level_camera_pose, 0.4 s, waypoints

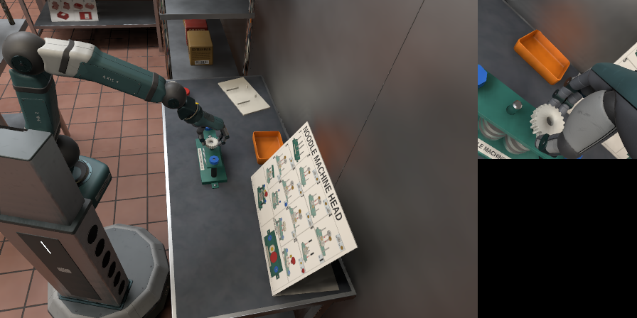R -39 758 775, 0 100 0, 99 0 15, 36, tips 15 20 124, 24 71 126, 7 70 125. Base. Camera 883, 5 73 68, 100 -7 0
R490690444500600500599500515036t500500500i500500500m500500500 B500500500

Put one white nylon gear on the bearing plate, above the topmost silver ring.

R490695444500600500599500515021t502511498i499493498m499495498
